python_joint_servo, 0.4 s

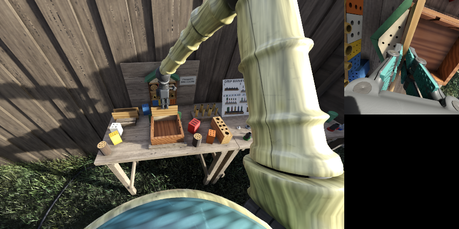R joints 138 8 17 99 -24 -44 124, 767 -143 167, -1 1 -100, -99 15 1, 9. Torso joints 663. Base. Camera 131 -22 669, 72 -20 -67, -27 -96 0
arm.servo_j([2.410, 0.147, 0.289, 1.733, -0.420, -0.768, 2.156])
arm.gripper.move(0.009)
torso.move(0.663)
base.move(0.000, 0.000, 0.000)

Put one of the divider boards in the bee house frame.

arm.servo_j([2.406, 0.145, 0.287, 1.734, -0.419, -0.762, 2.156])
arm.gripper.move(0.000)
